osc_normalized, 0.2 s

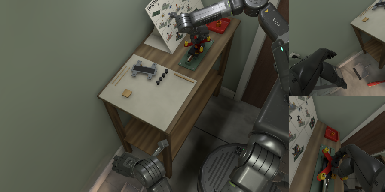R 533 -319 921, -1 -4 -100, -31 -95 4, 28, tips 15 24 124, 24 67 126, 6 67 125, -10 43 56, -22 42 51. L 396 429 987, 0 0 -100, -100 0 0, 96, tips 15 12 123, 21 -106 124, 4 -106 125, -13 -107 122, -28 -104 102. Base. Camera 114 592 1926, 38 -40 -84, -82 -57 -10

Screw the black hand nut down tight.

[0.005, -0.002, 0.006, 0.000, 0.000, 0.704, 0.26, 0.000, -0.024, 0.000, 0.001, 0.028, 0.001, 0.000, 0.028, 0.001, 0.000, 0.000, 0.000, 0.000, 0.000, 0.000, 0.000, 0.000, 0.000, 0.000, 0.000, 0.000, -1.00, 0.000, 0.000, 0.000, 0.000, 0.000, 0.000, 0.000, 0.000, 0.000, 0.000, 0.000, 0.000, 0.000, 0.000, 0.000, 0.000, 0.000, 0.000]
